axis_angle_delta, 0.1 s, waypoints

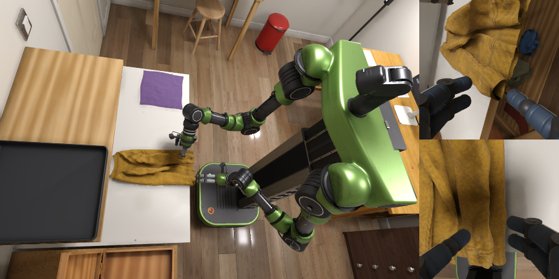R 473 -86 888, 15 8 -98, 9 -99 -7, 41, tips 0 -30 145, 12 28 147, -12 29 147. L 355 55 847, 84 -12 -53, -55 -16 -82, 39, tips 0 29 146, 12 -28 147, -12 -28 147. Base. Camera 629 365 2041, -24 -40 -89, -97 3 25

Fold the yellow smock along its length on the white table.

right position: 0.2 0.0 0.0; rotation: 0.04 0.62 -0.79 0.6; gripper: 4.1; thumb: 0.0 0.0 0.0; index: 0.0 0.0 0.0; middle: 0.0 0.0 0.0
left position: 2.0 1.4 4.0; rotation: -0.62 0.50 0.61 17.0; gripper: 4.0; thumb: 0.0 0.0 0.0; index: 0.0 0.0 0.0; middle: 0.0 0.0 0.0
base: 0.0 0.0 0.0
